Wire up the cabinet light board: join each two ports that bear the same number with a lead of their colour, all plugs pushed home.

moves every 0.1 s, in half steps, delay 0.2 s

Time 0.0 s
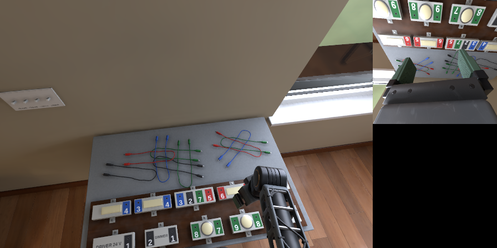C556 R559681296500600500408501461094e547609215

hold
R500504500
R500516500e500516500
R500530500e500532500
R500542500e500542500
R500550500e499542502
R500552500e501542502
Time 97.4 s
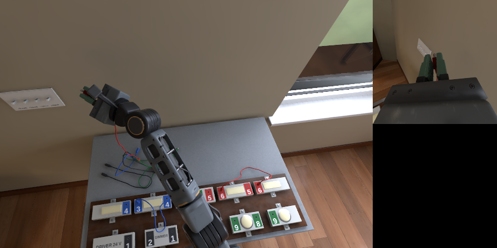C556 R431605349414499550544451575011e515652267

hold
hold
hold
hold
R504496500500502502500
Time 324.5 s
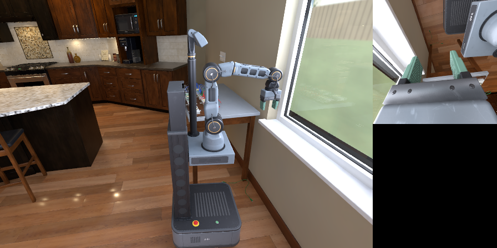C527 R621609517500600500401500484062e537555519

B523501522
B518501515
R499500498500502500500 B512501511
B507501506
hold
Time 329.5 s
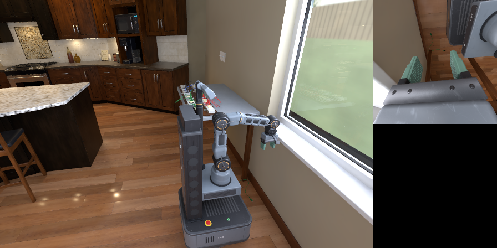C527 R633689527500600500403500475062e550632522

R500540500e500540500
R502540500e500540500
R502536500e500540500
R500532500e500540500
R500524500e498536500
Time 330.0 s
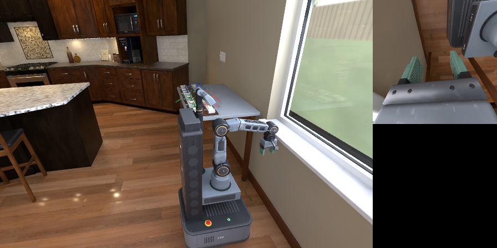C527 R633700527500600500403500475062e550643522

R500518500e500524500
R500512500e500512500
hold
hold
hold
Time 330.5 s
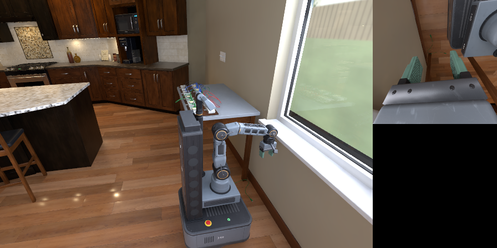C527 R633705527500600500403500475062e550651522

R498516501500500500482
R497532503
R499558506
R496584509
R493602511
R493612513
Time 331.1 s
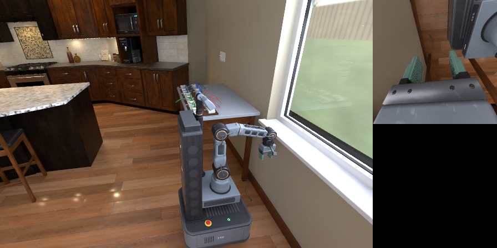C527 R633712528500600500403500475055e550651522

R493614513
R493614513
R492614515
R494612517498500500500
R496608524494500499500
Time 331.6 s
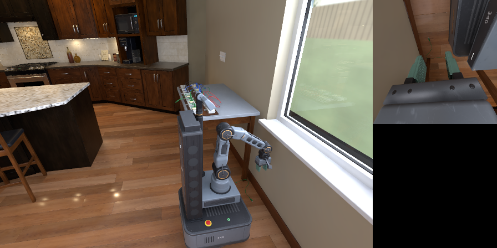C527 R631743531500600500403500475044e559651523

R500606533492500498500
R503602544490500498500
R506600551489500495500
R509600556489498495500
R508600558488498497500
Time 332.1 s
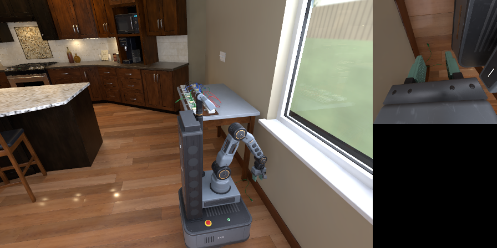C527 R631773539501600494403499475044e582656529

R510600558488498497500
R512598557489500495500
R514596557487500495500
R518596558484498496500
R522594559483498494500
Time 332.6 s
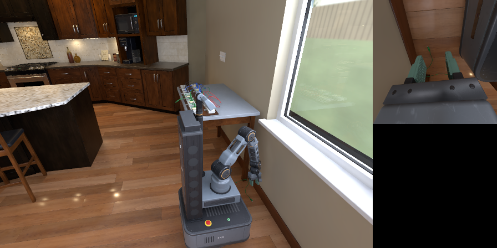C527 R634801555504598483403499474044e604674548

R524594560483498494500
R521590555485498494500
R518586550485498494500
R512578540489498495500
R509572531492500498500
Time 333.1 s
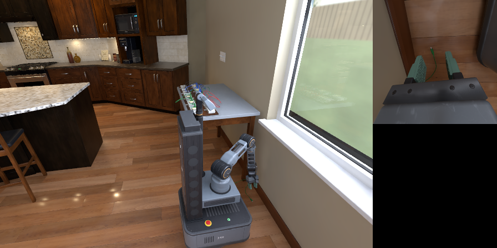C527 R639827571509594467404499473044e612701568

R508562525494500499500
R506550518497500497500
R503536511499500498500
R500522506
R501510504
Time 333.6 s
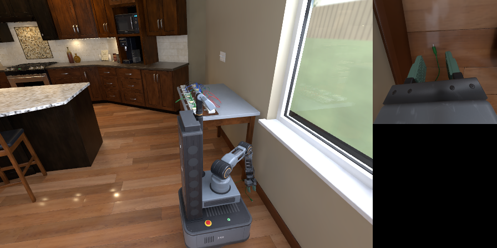C527 R641846579511591460404500473044e611723576

R501502502500498500500
hold
R500500500500500500500
R500500498500500500478
R501508494500498500500
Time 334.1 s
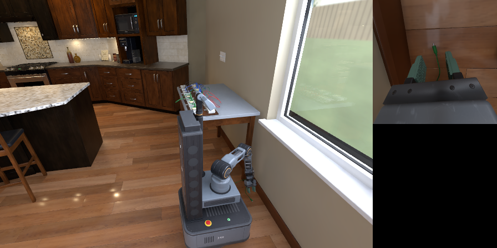C527 R642849580512591459404500472044e611727577

R502520490500496500500
R506536485500494500500
R509548482500490500500
R507552479500488500500
R506550483500490500500
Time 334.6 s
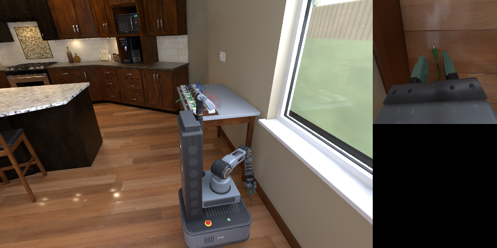C527 R643855578513591460405500469029e612731576

R505542489500494500500
R503534497500496498500
R502528500
R500524502
R501518502
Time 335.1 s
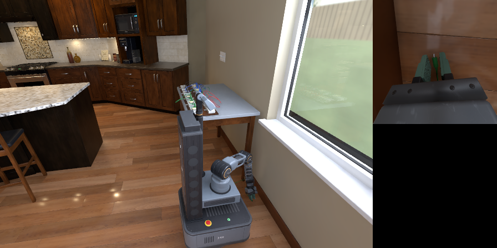C527 R644867575516590460407500462022e613743573

R501512502
hold
R500502500
hold
R500500500
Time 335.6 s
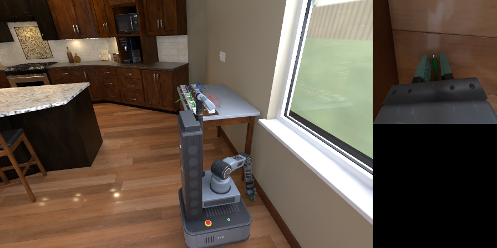C527 R644870575516590461407500462022e612747573

hold
R500504502
R501508502
R501510502
R501512502
R500512502
R500500500
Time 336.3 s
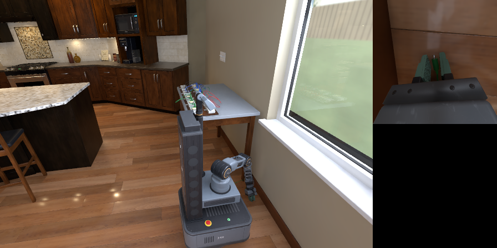C527 R645872576516590461408500462022e611749573

hold
hold
hold
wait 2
R500500500500500502478
hold
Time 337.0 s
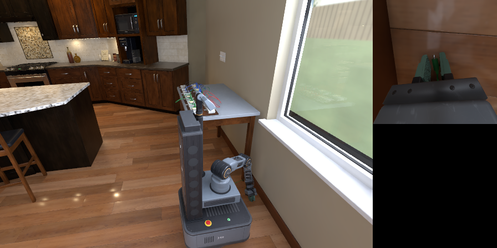C527 R645872576516590461407500462023e611750573

R500500500502500500500
hold
hold
hold
hold
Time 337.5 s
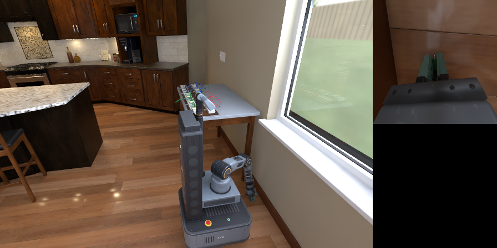C527 R645872576516591461407500462012e611750572

hold
R500494500
R500488500
R500478500
R500466500
R500458500
R500456500
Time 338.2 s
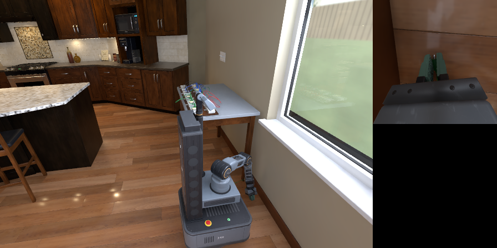C527 R645868576516591461408500462011e612747573

R498450500
R496442501
R492428500
R488416499
R486408497
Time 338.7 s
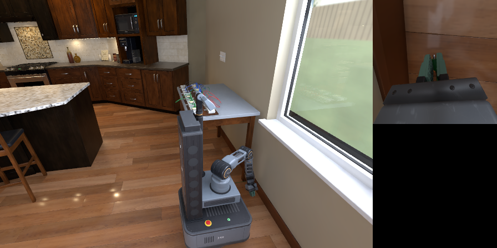C527 R644854576516591462408500462011e613732574

R484404496
R482404491503502503500
R483406485507504504500
R484408482509504504500
R483406479511506505500
